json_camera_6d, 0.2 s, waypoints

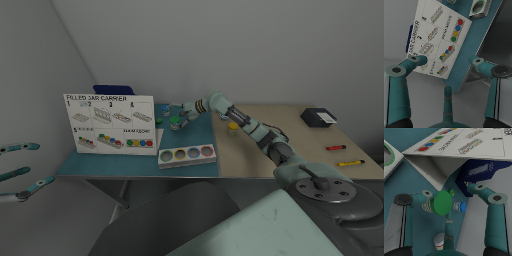R -91 -53 653, -81 26 53, -9 -94 32, 64, tips 0 -33 145, 44 25 147, -30 22 149. L -422 103 341, 23 -17 96, 75 66 -6, 90, tips 0 53 147, 46 -27 146, -46 -27 147. Base. Head -24 46. Camera 584, 0 -69 -72
{"right": {"position": [-0.091, -0.053, 0.653], "rotation": [-0.583, -0.216, -0.784, -0.087, -0.942, 0.324], "gripper": 0.064, "thumb": [0.000, -0.033, 0.145], "index": [0.044, 0.025, 0.147], "middle": [-0.030, 0.022, 0.149]}, "left": {"position": [-0.422, 0.103, 0.341], "rotation": [0.620, -0.735, -0.276, 0.751, 0.657, -0.064], "gripper": 0.090, "thumb": [0.000, 0.053, 0.147], "index": [0.046, -0.027, 0.146], "middle": [-0.046, -0.027, 0.147]}, "base": [0.000, 0.000, 0.000], "head": [-0.420, 0.801]}

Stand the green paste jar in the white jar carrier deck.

{"right": {"position": [-0.102, -0.004, 0.610], "rotation": [-0.589, -0.230, -0.775, -0.071, -0.940, 0.333], "gripper": 0.049, "thumb": [0.000, -0.024, 0.143], "index": [0.043, 0.026, 0.147], "middle": [-0.023, 0.013, 0.147]}, "left": {"position": [-0.421, 0.103, 0.341], "rotation": [0.624, -0.731, -0.276, 0.747, 0.662, -0.065], "gripper": 0.090, "thumb": [0.000, 0.053, 0.147], "index": [0.046, -0.027, 0.146], "middle": [-0.045, -0.027, 0.147]}, "base": [0.000, 0.001, 0.001], "head": [-0.409, 0.801]}
